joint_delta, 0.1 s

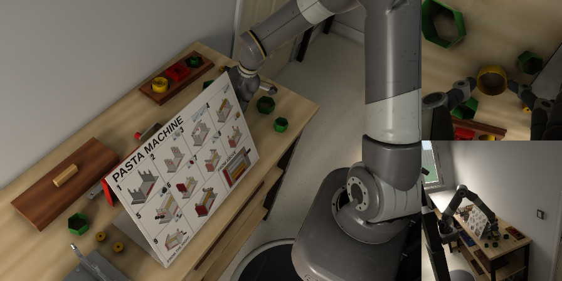R joints 46 29 18 118 -18 30 -128, 508 -242 39, 16 -2 -99, -14 99 -4, 57, tips 0 -41 176, 30 125 156, 0 39 178, -30 120 161. Torso joints 753. Base. Camera 199 518 915, 27 -55 -79, -86 -50 5

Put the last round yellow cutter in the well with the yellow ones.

R502495502500501505497485t500501500i500496503m500496500r500502498 B500500500
